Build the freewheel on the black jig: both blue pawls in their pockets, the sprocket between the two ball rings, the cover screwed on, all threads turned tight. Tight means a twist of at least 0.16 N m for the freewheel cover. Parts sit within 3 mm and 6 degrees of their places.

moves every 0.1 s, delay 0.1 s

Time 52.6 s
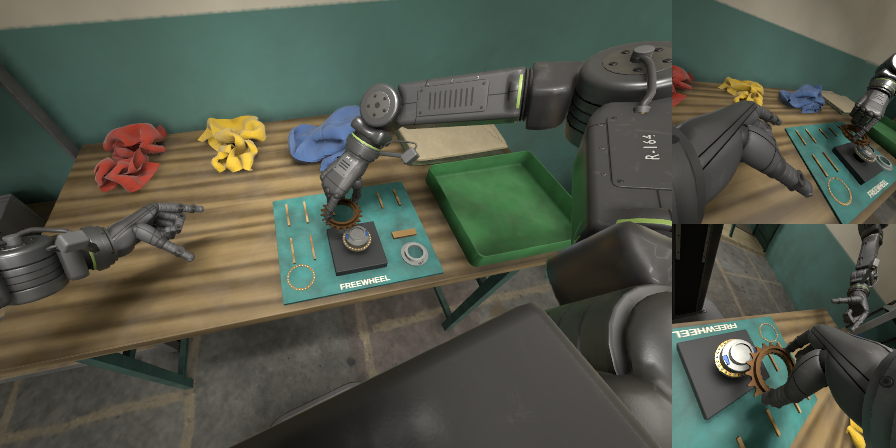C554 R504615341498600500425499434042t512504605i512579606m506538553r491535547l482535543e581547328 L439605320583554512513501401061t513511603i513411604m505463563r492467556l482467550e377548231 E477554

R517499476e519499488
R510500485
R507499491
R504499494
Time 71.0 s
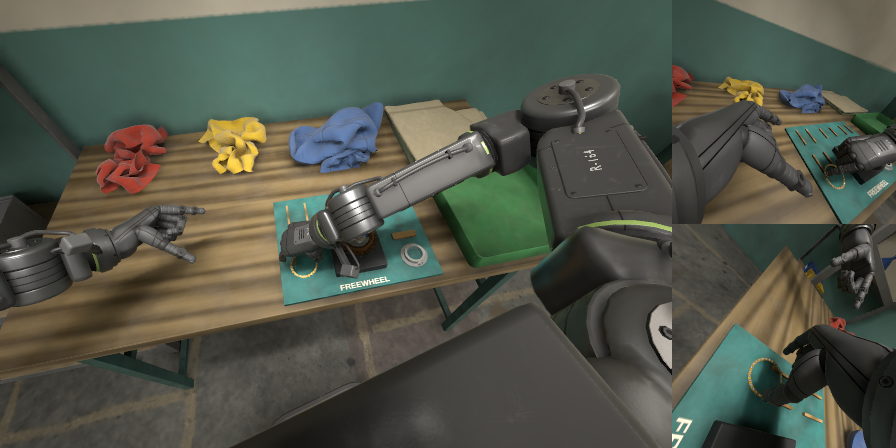C554 R483631322499598518400499497043t513503605i513580606m506537562r492534555l482533550e573558332 L439606320583554512513501401061t513511603i513411604m505463563r492467556l482467550e377549232 E477554

Rt500498500i500500499
Rt500499500i500499500
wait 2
R501503500500498500500
R501507501500496500500
R501512502500494501500
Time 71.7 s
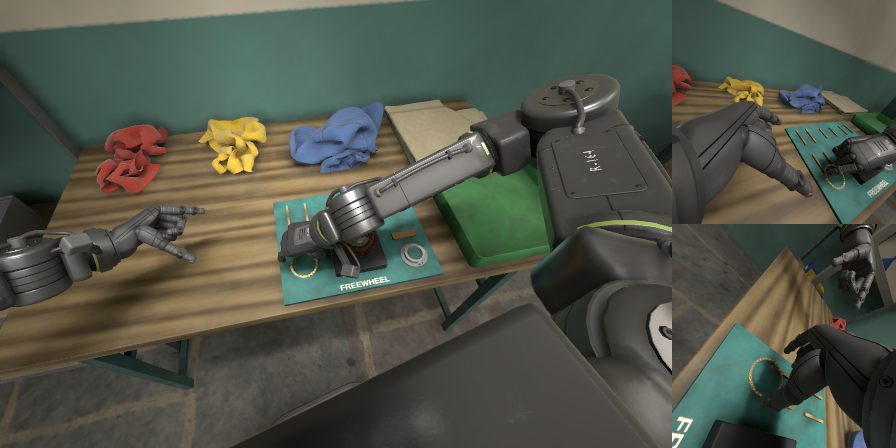C554 R483631322498598518400499496045t513500605i513579606m506537563r492534555l482533550e574558332 L439606320583554512513501401061t513511603i513411604m505463563r492467556l482467550e377549232 E477554

R501514502500494501500
R501514502
R501513501500497500500
R500510500
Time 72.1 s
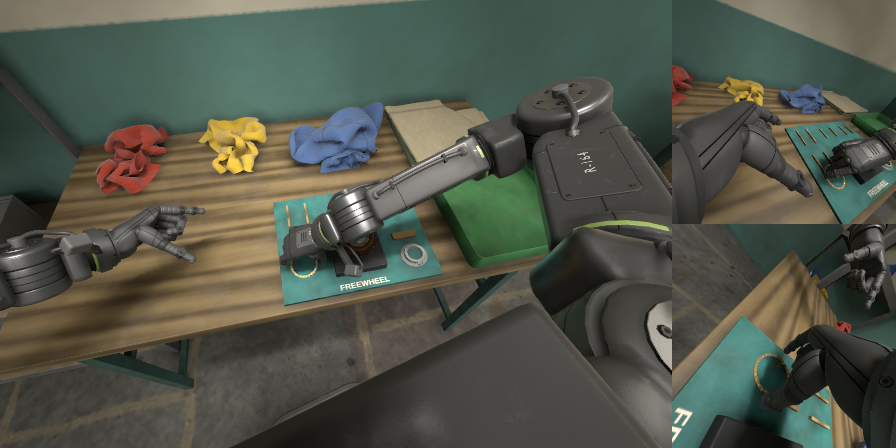C554 R483636323497598517401498490045t513500605i513579606m506537563r492534555l482533550e573559332 L439606320583554512513501401061t513511603i513411604m505463563r492467556l482467550e377549232 E477554

R500507500
hold
R500502500
hold
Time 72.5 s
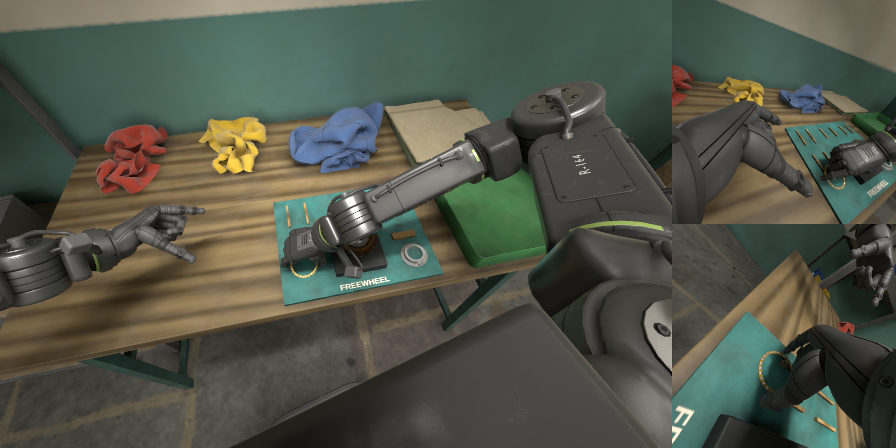C554 R483638323497598517401499489045t513500605i513579606m506537563r492534555l482533550e572560332 L439606320583554512513501401061t513511603i513411604m505463563r492467556l482467550e378549232 E477554

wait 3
Rt499500500
hold
hold
Rt500505500i500497500
hold
Ri500497500
Rt500504500i500497500
Rt500504500i500497500
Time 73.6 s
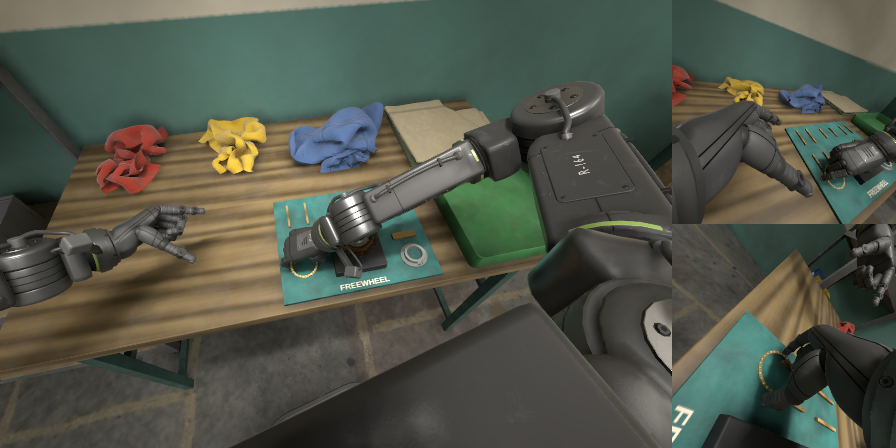C554 R483638323497598517401499489040t512503604i513575606m506537563r492534555l482533550e572560332 L439606320583554512513501401061t513511603i513411604m505463563r492467556l482467550e377549232 E477554

Rt500505500i500497500
Ri500497500
Rt501504500i500496500
Rt501502500i500499500m500500499l500500499
Rm500500498r500500499
hold
Ri500498500l500500499
Rm500500499r500500499
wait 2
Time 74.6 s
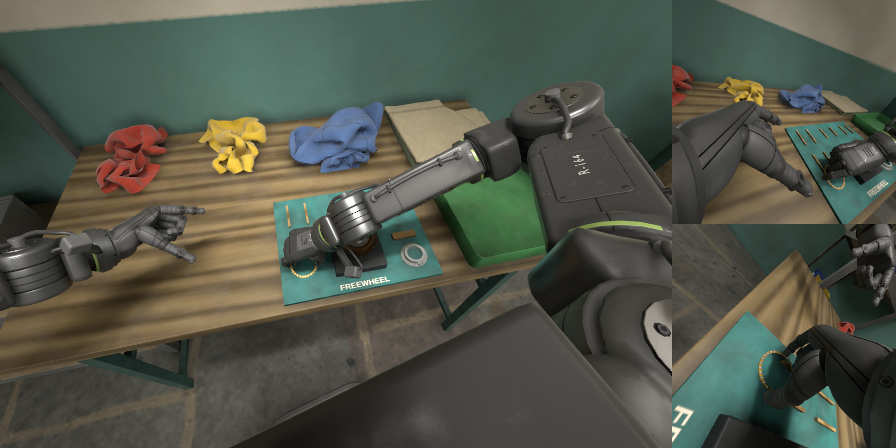C554 R483638323497598517401499489037t512505604i513573606m506537560r492534554l482533549e572560332 L439606320583554512513501401061t513511603i513411604m505463563r492467556l482467550e377549232 E477554

R501499499
R501496499
R501485499499500500500t500503500
R501472500498500500500
R506457502496500500500
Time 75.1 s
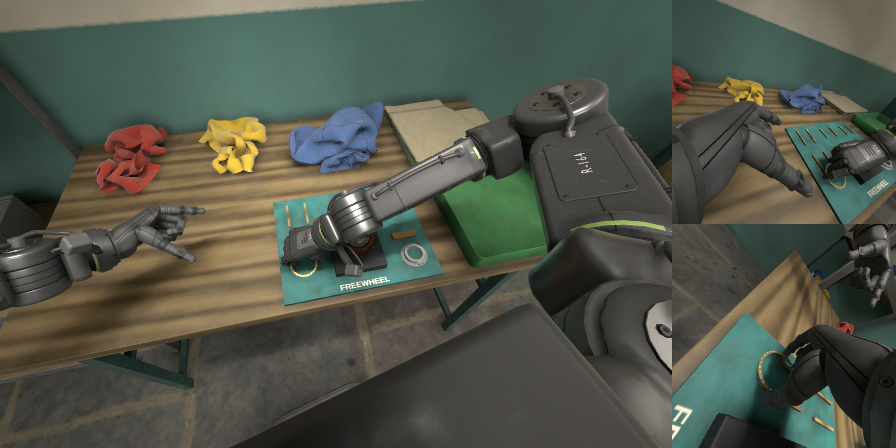C554 R483636323497599517401499489037t512505604i513573606m506537560r492534554l482533549e572559332 L439606320583554512513501401061t513511603i513411604m505463563r492467556l482467550e377549232 E477554

R514449505494500499500
R531457510492500499500e531460485
R546470514492500499500e548481475
R556483517491500500500e558503467
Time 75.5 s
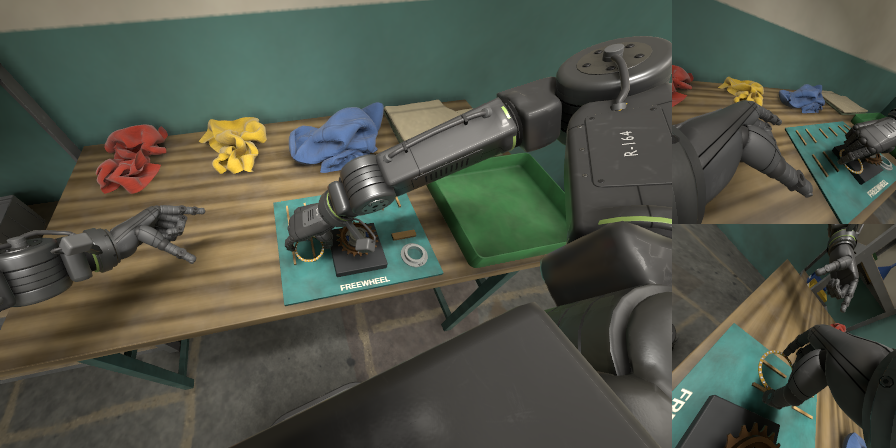C554 R491622326498600510401499489037t512506604i513573605m506537560r492534554l482533549e582546328 L439606320583554512513501401061t513511603i513411604m505463563r492467556l482467550e378549232 E477554

R559492518492500500500e556514464
R550497515493500500500e544512469
R538500511495500499500
R524502507
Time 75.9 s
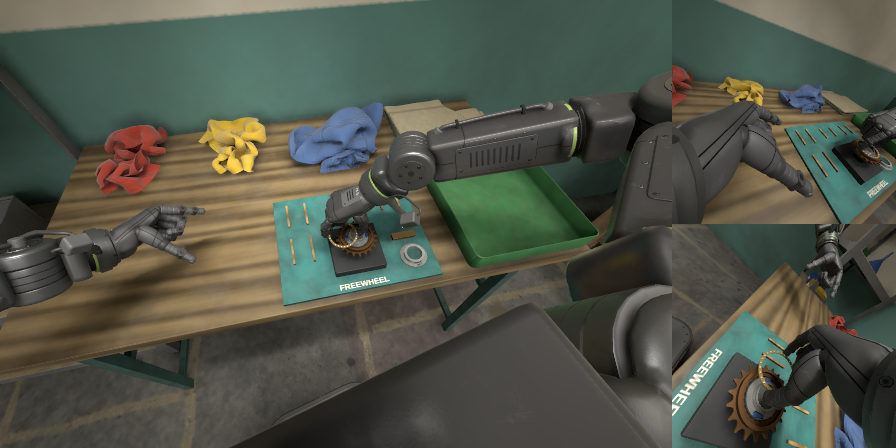C554 R505620331498600503401498490037t512506604i513573605m506537560r492534554l482533549e595549320 L439606320583554512513501401061t513511603i513411604m505463563r492467556l482467550e377549232 E477554

R515502504498500499500
R509501502
hold
hold
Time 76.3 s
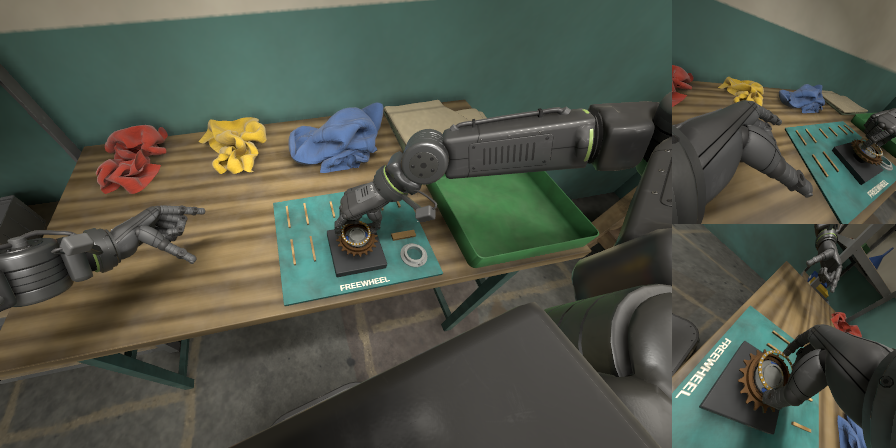C554 R510620332499600500401499490037t512506604i513573605m506537560r492534554l482533549e600550316 L439606320583554512513501401061t513511603i513411604m505463563r492467556l482467550e377549232 E477554

hold
hold
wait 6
R501502499500500502500
R502504499500500503500
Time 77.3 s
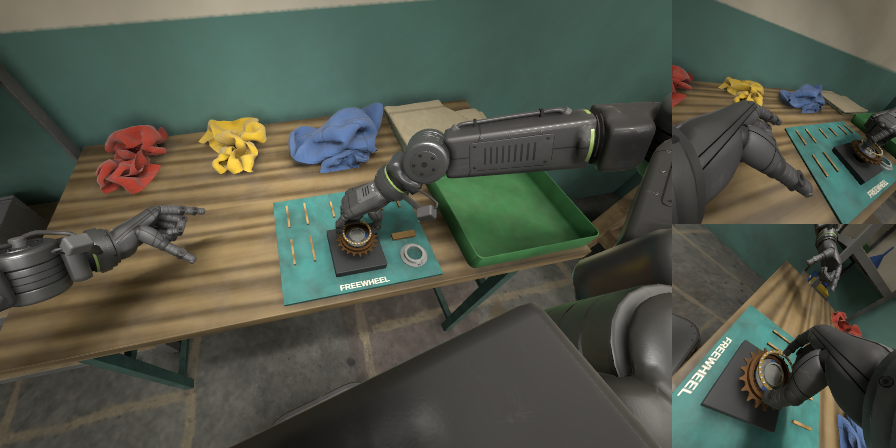C554 R510620333499600500401499490037t512506604i513573605m506537560r492534554l482533549e600550316 L439606320583554512513501401061t513511603i513411604m505463563r492467556l482467550e377549232 E477554

R502506500500500503500
R501506500
R501505499501500501500
hold
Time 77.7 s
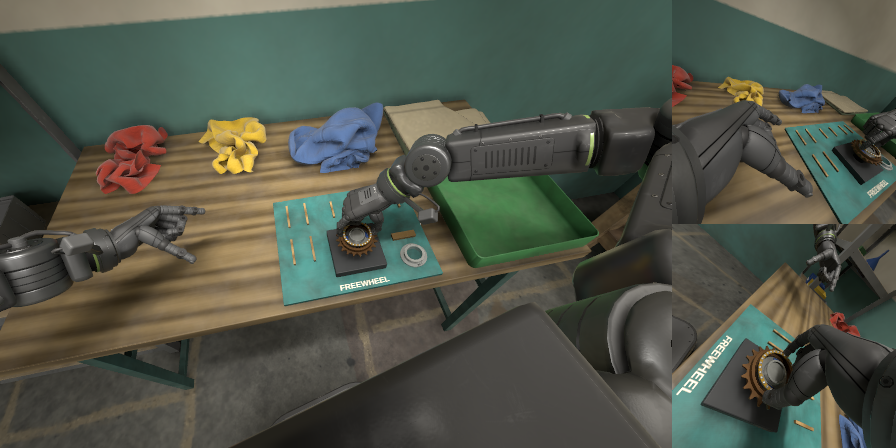C554 R511622333496600500401496490037t512506604i513573605m506537560r492534554l482533549e600551316 L439606320583554512513501401061t513511603i513411604m505463563r492467556l482467550e377549232 E477554

hold
R500500499500500501500
hold
hold
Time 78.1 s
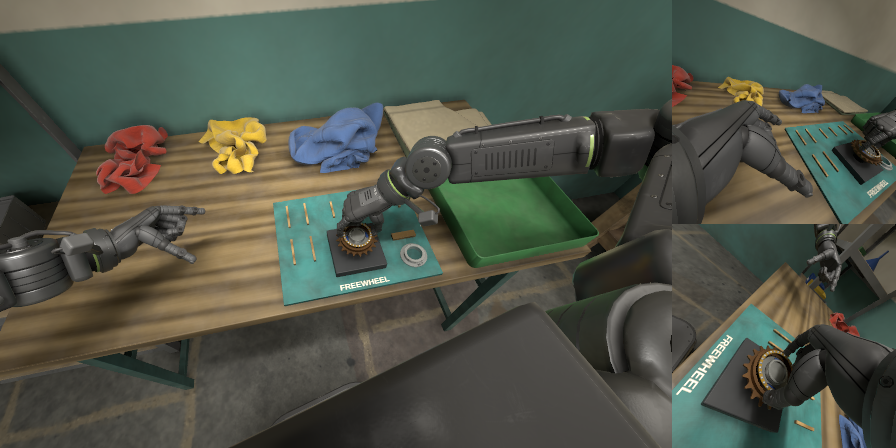C554 R511623333496600501401496490037t512506604i513573605m506537560r492534554l482533549e601552316 L439606320583554512513501401061t513511603i513411604m505463563r492467556l482467550e377549232 E477554

hold
Rt500502500
Rt500501500i500499500
Rt500499500i500501500
Rt500499500i500502500
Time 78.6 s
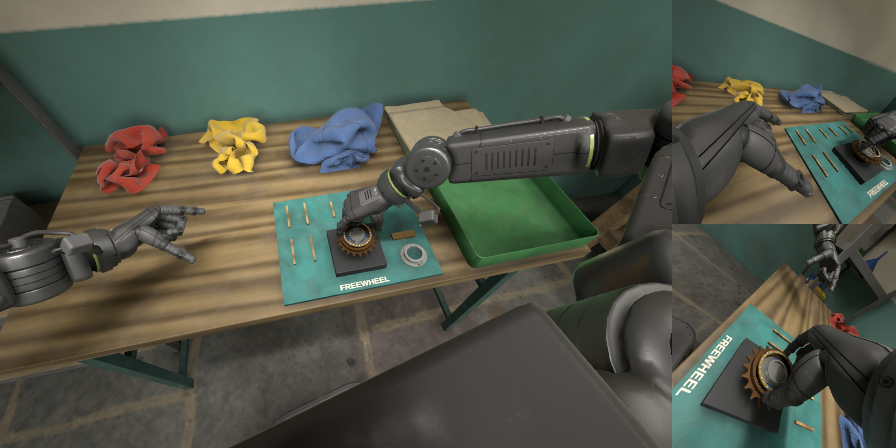C554 R511623333495600501401495490037t512505604i513573605m506537560r492534554l482533549e601552316 L439606320583554512513501401061t513511603i513411604m505463563r492467556l482467550e377549232 E477554

Rt500498500i500502500
Rt500497500i500503500
Rt500494500i500504500
Rt500494500i500503500
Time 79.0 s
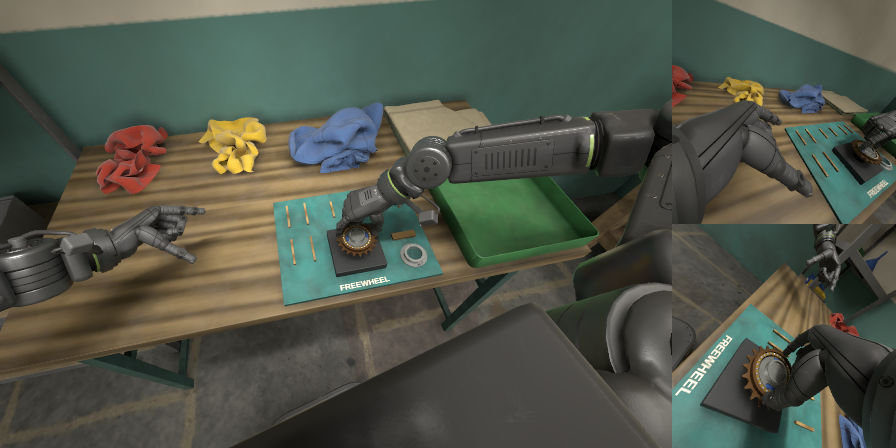C554 R511623333495600500401495490042t511502604i512577606m506537560r492534554l482533549e601552316 L439606320583554512513501401061t513511603i513411604m505463563r492467556l482467550e377549232 E477554

hold
Rt501499500m500500501r500500501l500500501
Rt501501500
Rm500500502r500500501
Rr500500501
hold
Ri500501500
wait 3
Rt500499501i501501500m499500504
Rt500496501i503505500m499504519
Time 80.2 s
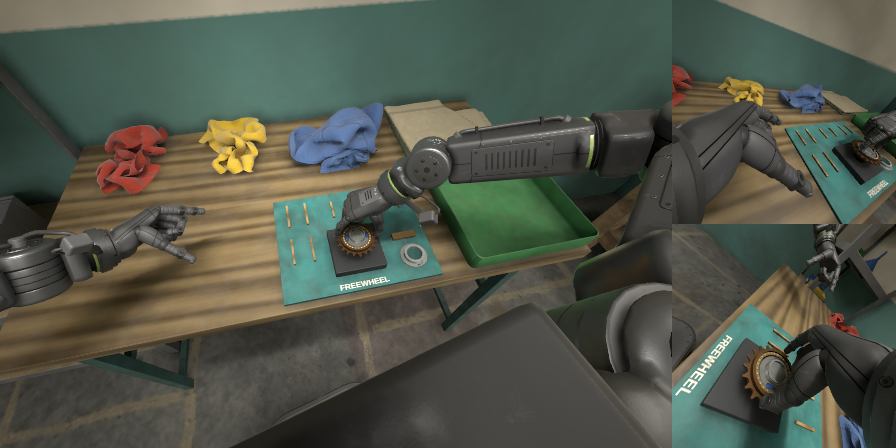C554 R511623333495600500401495490046t513499604i512579606m506537562r492534555l482533549e601552316 L439606320583554512513501401061t513511603i513411604m505463563r492467556l482467550e377549232 E477554

Rt500493499i506508499m499523536
Rt500492499i506508499m499544537
Rm499546522
Rm502529505
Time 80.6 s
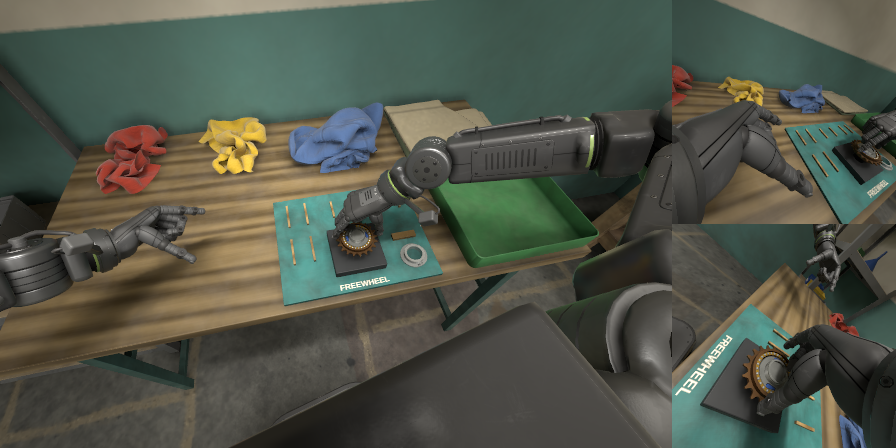C554 R511623333495600500401495490074t513491604i519588605m504567604r492534555l482533549e601552316 L439606320583554512513501401061t513511603i513411604m505463563r492467556l482467550e377549232 E477554

Rm502517500
Rm501507500
hold
hold
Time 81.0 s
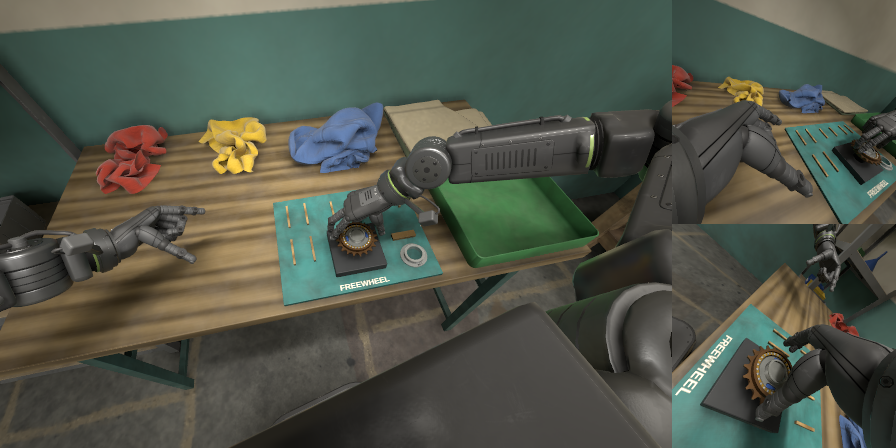C554 R511623333495600500401495490081t512489603i520589604m505590605r492534555l482533549e601552316 L439606320583554512513501401061t513511603i513411604m505463563r492467556l482467550e377549232 E477554

R509494498500494499500t500509501i500492501m500494500
R519489498500488499500t500515501i500487501m500489500
R536489496500477499500t500514501i500487501m500489500
R550492495500468499500t500505500i500496500m500489500
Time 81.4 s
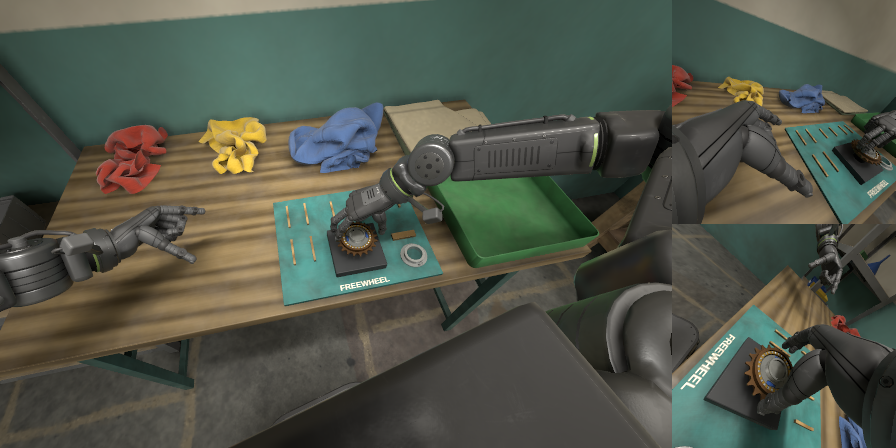C554 R513622333496600500401496485073t513498604i519581605m505584606r492534555l482533549e602552314 L439606320583554512513501401061t513511603i513411604m505463563r492467556l482467550e377549232 E477554

R560496494500461499500t500503500i500496500m500495500
R563500493500458499500t500502500m500495500
R558509494499459499500t500505500i500499500m500499500
R549518494499462499500t500510500i500498500m500497499r500501498l501500499
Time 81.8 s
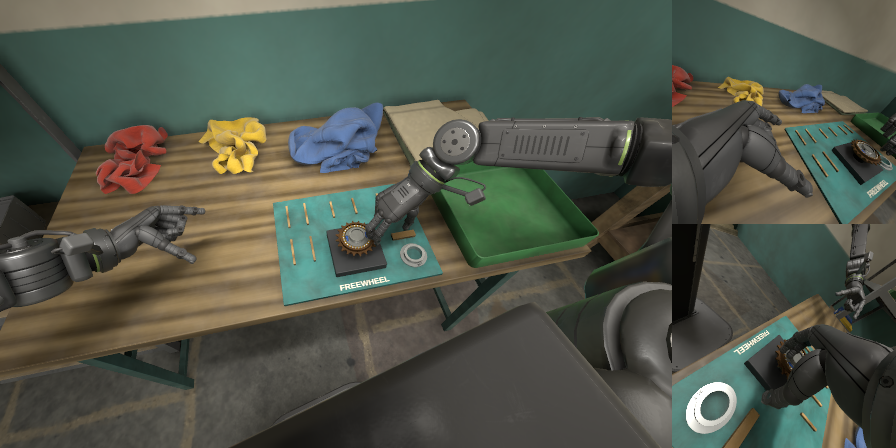C554 R530620332497600500414498450057t513505605i519574605m505575606r492534555l482533549e608553308 L439606320583554512513501401061t513511603i513411604m505463563r492467556l482467550e377549232 E477554

R532523496499471498500t500501500i500499500m500499500r500500501l501500501
R517523497500480498500t500497500r500500501
R507519498500488499500e491499513
R503513499e492500509
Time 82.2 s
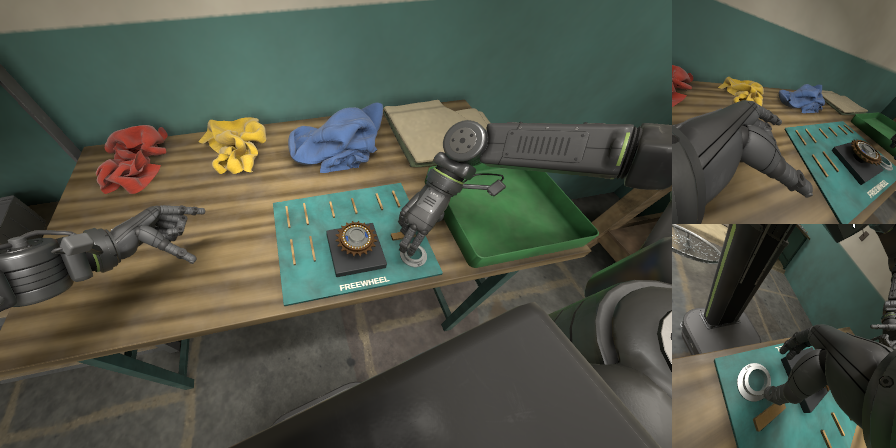C554 R542626331498600499436498423052t513509605i519573605m505573605r492534555l483533550e608554308 L439606320583554512513501401061t513511603i513411604m505463563r492467556l482467550e377549232 E477554

R501508499
hold
R500502499500499499500
hold
